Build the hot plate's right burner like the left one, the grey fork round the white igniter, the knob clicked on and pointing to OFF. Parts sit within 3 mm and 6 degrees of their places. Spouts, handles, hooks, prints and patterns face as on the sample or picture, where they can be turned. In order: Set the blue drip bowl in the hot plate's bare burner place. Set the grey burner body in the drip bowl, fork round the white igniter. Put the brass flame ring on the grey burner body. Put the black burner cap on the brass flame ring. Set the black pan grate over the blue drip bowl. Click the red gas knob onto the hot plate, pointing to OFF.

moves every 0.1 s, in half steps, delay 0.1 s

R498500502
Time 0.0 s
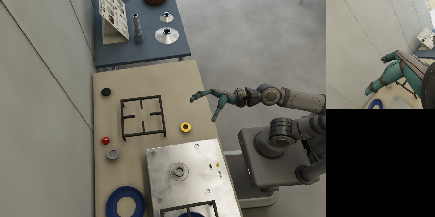C561 R532668336425521438436498577081t513490603i518589604m503590605e660677332

R498494502
R498480502e500482500
R498462502e500464498
R498448500e500448498
R498444500e500444500
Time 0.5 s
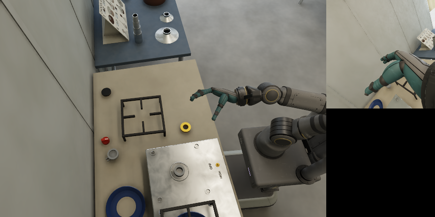C561 R532665336425521438436498577081t513490603i518589604m503590605e660674332

R498450500e502444502
R498466502e502460504
hold
hold
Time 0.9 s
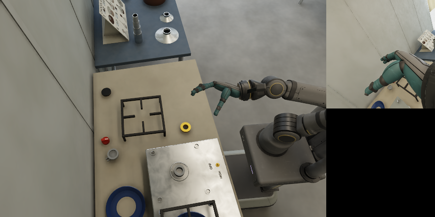C561 R532657336425521438436498577081t513490603i518589604m503590605e660666332

hold
hold
B500496501
B501488502
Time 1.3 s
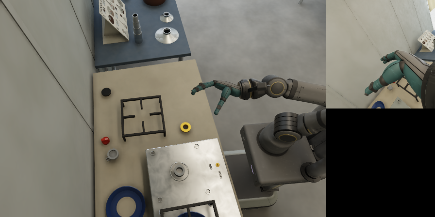C561 R532656336425521438436498577081t513490603i518589604m503590605e660665332

B502476503
R495500508 B503465504
B504455506
B505447508
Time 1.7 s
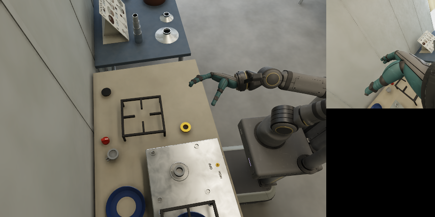C561 R530656347425521437435498576081t513490603i518589604m503590605e659665342

B505441508
B506436509
B506434509
B506434509
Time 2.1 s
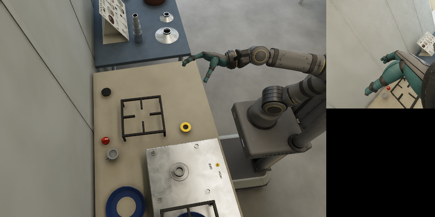C561 R526656370427521435433498574081t513490603i518589604m503590605e654665367

B505436509
B505440509
B505446508
B504454506
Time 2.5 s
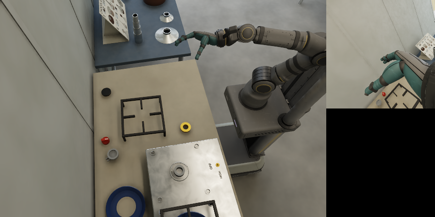C561 R521656394429521433431498573081t513490603i518589604m503590605e649665394

B503463505
B502473504
B501484502
B502495501
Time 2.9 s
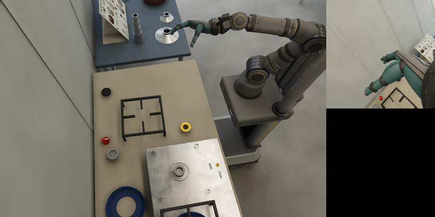C561 R517656407430521432430498572081t513490603i518589604m503590605e645665411

B509500500
B520501500
B532500500
B543500500
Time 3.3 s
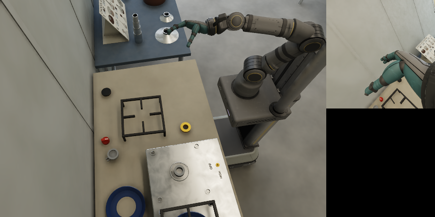C561 R512656406430521432430498572081t513490603i518589604m503590605e641665412

B552500500
B558500500
B562500501
B565500501
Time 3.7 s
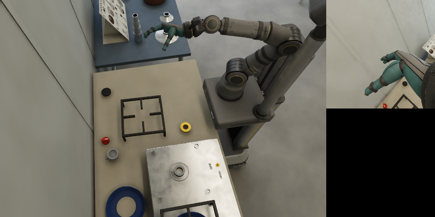C561 R489656402430521432430498572081t513490603i518589604m503590605e620665408

R498500502 B566500500
B563500500
B558500500
B552500500
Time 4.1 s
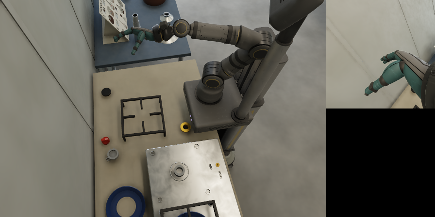C561 R461656397430521432430498571081t513490603i518589604m503590605e592665404

B543500500
B533500500
B522500500
B510500500
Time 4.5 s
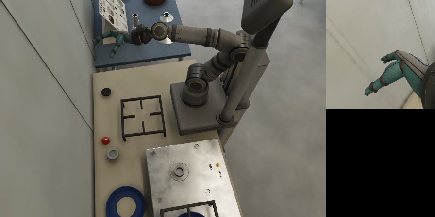C561 R444656395430521432430498571081t513490603i518589604m503590605e573665401

hold
hold
R500504498t500504501i500496501m500496500 B500500500
R496510494t500510501i500490501m500490500
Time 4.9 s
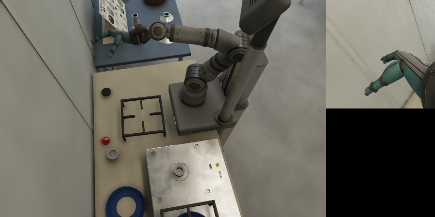C561 R443656395430521432430498572081t513490603i518589604m503590605e571665401

Rt500511501i500488501m500488500
Rt500513500i500488500m500488500
Rt500511500i500489500m500488500
Rt500511500i500489500m500488500
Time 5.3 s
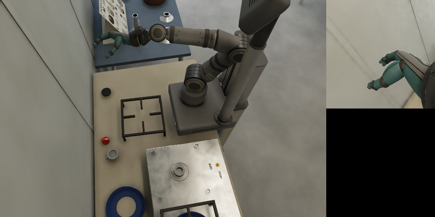C561 R443657394430521432430498572059t513503605i518574606m503576605e571665401

Rt500513500i500489500m500488500
Rt500512500i500489500m500488500
Rt500510500i500488500m500488500
R496500502t500509500i500494500m500495500
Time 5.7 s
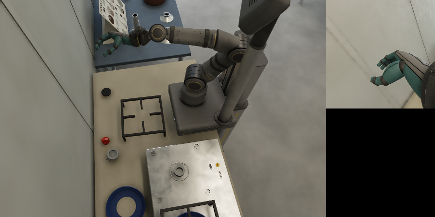C561 R443657394430521432430498572031t513517605i518561606m503561605e571665401

R494500502t500503500i500495500m500495500
Rt500504500m500497500
Rt501506498i500493498m500497499
R496500502t500502500i500499500m500498500
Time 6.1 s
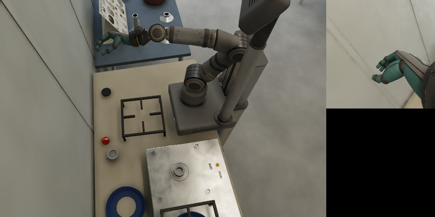C561 R443657394430521432430498572019t513523605i518554606m503555605e571665401

Rt500501500
hold
hold
Re501500512
Re502498530
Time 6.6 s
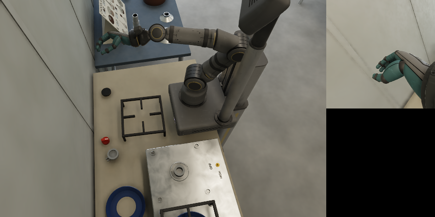C561 R442657394430521432430498572016t513525604i518554606m504553605e571665401

Re503498546
Re500498552
Re498498552
Re499500548
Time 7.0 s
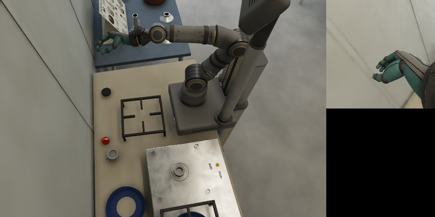C561 R443657394430521432430498572016t513525604i518554606m504553605e571664407

Re497500546
Re495502544
Re495502544
Re493504544
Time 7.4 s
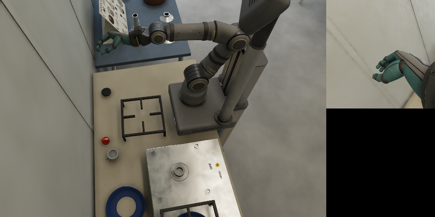C561 R443657394430521432430498571016t513525604i518554606m504553605e571664415

Re493504544
Re491504547
Re488506551
Re484508559
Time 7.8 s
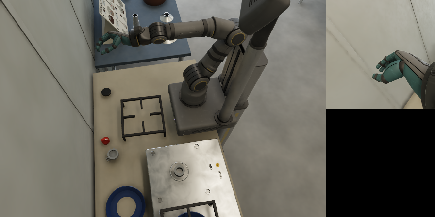C561 R443657394430521432430498571016t513525604i518554606m504553605e570665422

R496504498e480508553
R491514485502502496500
R486530467503502492500
R478550442505502486500
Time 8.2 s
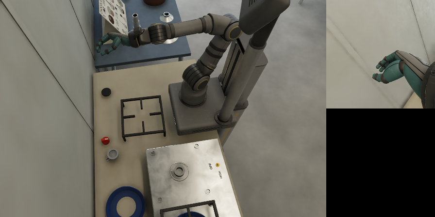C561 R442659393430522432430499572016t513525604i518554606m504553605e567666430

R473570424507502480500
R470584412508502476500
R469592405508502475500e444466448
R469596402508502473500
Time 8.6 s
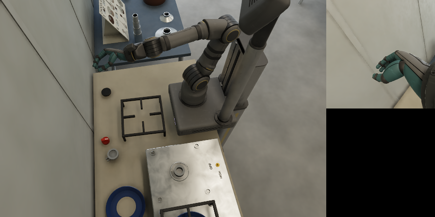C561 R438670380432532434431503573016t513525604i518554606m504553605e562661423

R471598402508502473500
R473600402508502473500
R477602404508500471500
R479602406508500471500
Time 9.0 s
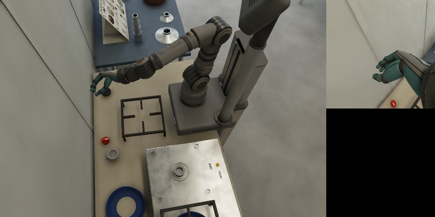C561 R433687364437545437433511574016t513525604i518554606m504553605e551656415

R481604406508500471500
R485604407508500471500
R487606409508498471500
R490608411508498471500
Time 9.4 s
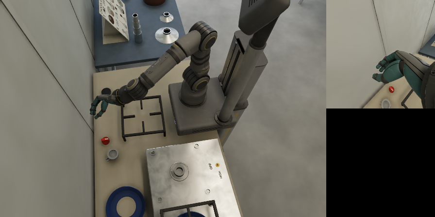C561 R430704349446558439436519575016t513525604i518554606m504553605e536655406

R492610413508496471500
R496612415506496468500
R498614418506496468500
R502616422506496468500
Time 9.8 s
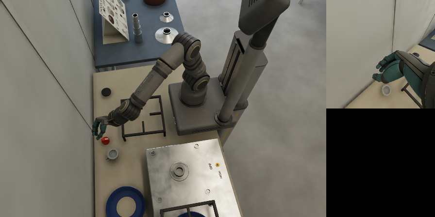C561 R429723334458569441439526575016t513525604i518554606m504553605e520658397

R506616422506496468500
R509618426506494468500
R513618429506494468500
R517620431504492468500
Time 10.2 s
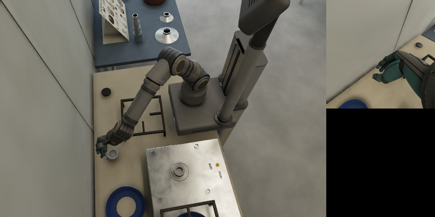C561 R431742321473577443443534574016t513525604i518554606m504553605e507666387

R521620435504492468500
R525622438504492468500
R528620442504492468500
R530614448504492470500
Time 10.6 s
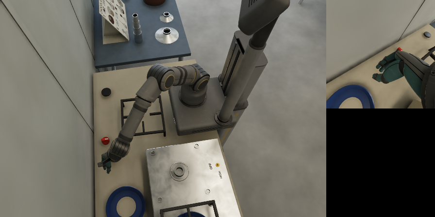C561 R435763310490582444446542573016t513525604i518554606m504553605e497679378

R527598458502492474500
R522576470501492480500
R515550481
R509528491501498492500
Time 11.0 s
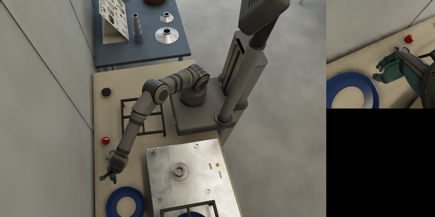C561 R439779303504584446450549571016t513525604i518554606m504553605e491692371

hold
hold
R500498502498500500500
hold
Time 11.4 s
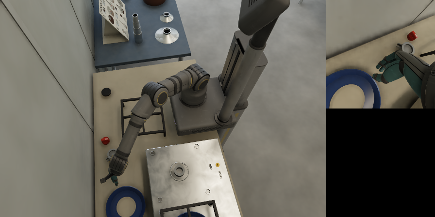C561 R440781302506584446451550571016t513525604i518554606m504553605e490696370

hold
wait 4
R502498502
hold
hold
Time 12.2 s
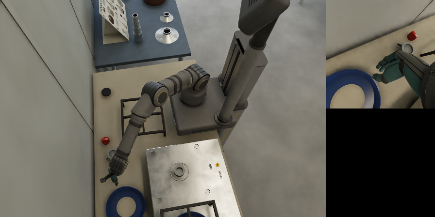C561 R440781302506584445451550571016t513525604i518554606m504553605e490695370

hold
R500510494
R499522484
R500534476
R500536474
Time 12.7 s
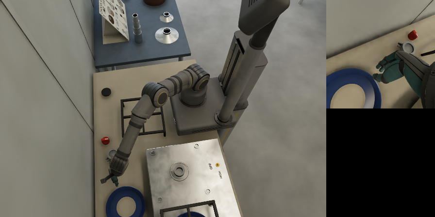C561 R440782301506584445451550571016t513525604i518554606m504553605e490697369

R502534476
R502532478
R501526482
R501522488t500503500i500496500m500497500
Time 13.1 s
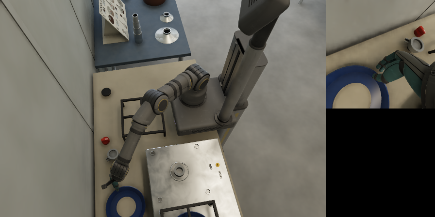C561 R441788296506584446451550571016t513525604i518554606m504553605e491704365

R501516492t500505500i500494500m500495500
R500510494m500495500
R500506496t500503499i500496499m500498499
Rt501511497i499491497m500497499
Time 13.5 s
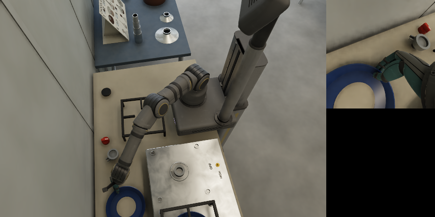C561 R441792294506584446451550571007t513529605i518549606m504548605e491708363

Rt502518493i499488495m500495498
hold
Rt503524488i499485493m500493497
Rt503526486i499483491m500493496
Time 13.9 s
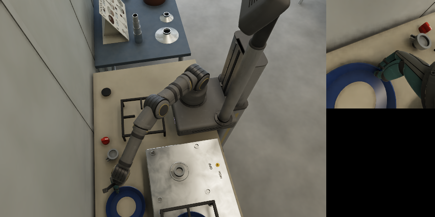C561 R441792294506584445451550571000t514534603i518544604m503544604e491709363

Rt503527486i499482491m501493496
hold
hold
R500484502498500498500i499482490m500493496
R500466502494500496500
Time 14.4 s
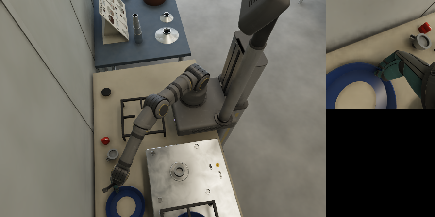C561 R441792294506584445451550571000t513534603i517544605m504545604e491708363

R500440500485500489500
R502422500477500484500
R504404500471498480500
R506392502470498478500
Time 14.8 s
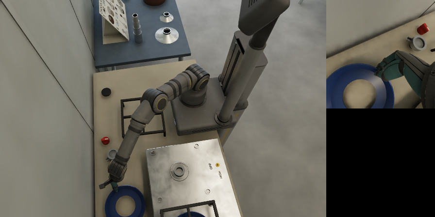C561 R441783294511578439454559567000t513533604i518543604m504545604e490703367

R512376505477494482500i499484491m500492496
R517364509487492489500
R529360514494486496500e513430545
R539362519496480498500
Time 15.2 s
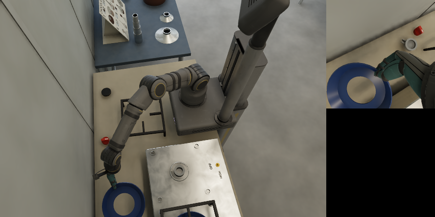C561 R443762294519569430457570558000t513533604i517543604m503545604e488691375

R552368524498474498500
R564378529498468498500t505528485i500484492
R580408536500462498500
R591440541500456498500
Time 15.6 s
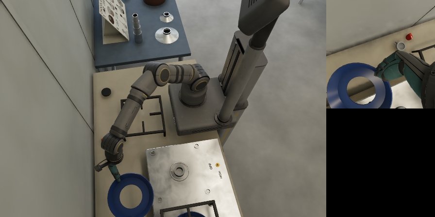C561 R453741297529568433450571550000t513533604i517543604m503545604e493679383

R599470543500452500500
R603488544500450500500
R605502544500450498500e531462548
R605512544500450498500
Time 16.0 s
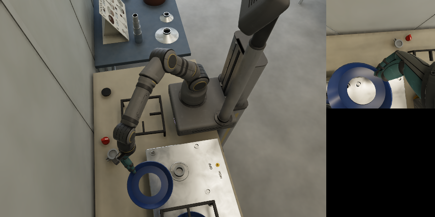C561 R469736304545569443438570535000t513533604i517543604m503545603e499670391

R603524546500448498500
R603536544500450498500
R589548539500456498500
R572556531500464498500
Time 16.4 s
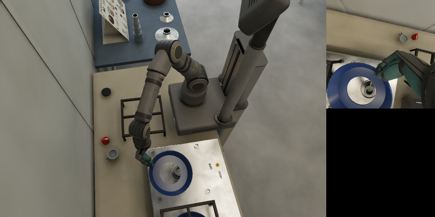C561 R487741311560569459431570517000t513533604i517543604m503545603e504664397

R547556521500476498500
R527550512
R512534507
R504518504
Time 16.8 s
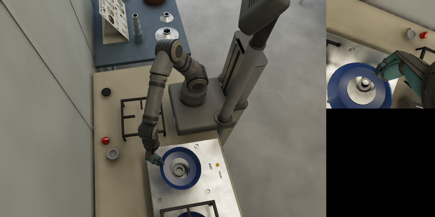C561 R495750314565569467429570508000t513533604i517543604m503545604e505664398

hold
R498502502
hold
Rt504528484m501493497
